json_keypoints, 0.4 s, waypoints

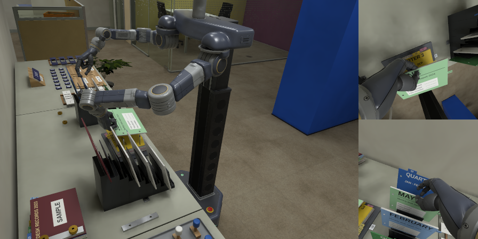R 495 -320 285, 3 37 -93, 100 -5 1, 16, tips 18 56 118, 23 93 126, 1 81 129, -10 38 58, -21 38 55. L 440 -4 168, -87 -40 -29, -35 8 93, 0, tips 22 -68 108, 22 -79 127, 3 -79 126, -10 -38 58, -21 -37 55. Base. Camera 742 1070 795, -45 -74 -49, -87 48 6
{"right": {"points": [491.2, -364.8, 396.1, 477.0, -319.0, 284.7, 512.7, -320.9, 285.1], "thumb": [18.2, 56.5, 117.6], "index": [22.9, 93.1, 126.0], "middle": [1.3, 81.3, 128.5], "ring": [-9.9, 37.6, 58.3], "little": [-21.1, 37.6, 54.5]}, "left": {"points": [544.7, 44.2, 203.2, 437.0, -3.1, 177.7, 443.9, -4.6, 159.1], "thumb": [22.0, -68.3, 107.6], "index": [22.1, -79.2, 126.6], "middle": [3.3, -79.2, 126.3], "ring": [-10.0, -37.9, 58.1], "little": [-20.9, -37.4, 54.8]}, "base": [0.0, 0.0, 0.000]}

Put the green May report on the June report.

{"right": {"points": [491.2, -364.8, 396.1, 476.9, -319.0, 284.7, 512.8, -320.9, 285.0], "thumb": [18.1, 56.5, 117.6], "middle": [1.2, 81.1, 128.5], "ring": [-10.3, 37.7, 58.4], "little": [-20.4, 37.8, 54.4]}, "left": {"points": [545.7, 42.3, 197.0, 437.5, -3.9, 171.4, 444.2, -4.7, 152.5], "thumb": [23.3, -80.6, 95.9], "index": [21.7, -64.7, 125.0], "middle": [3.5, -74.8, 125.8], "ring": [-10.2, -37.8, 58.2], "little": [-20.3, -37.5, 54.7]}}
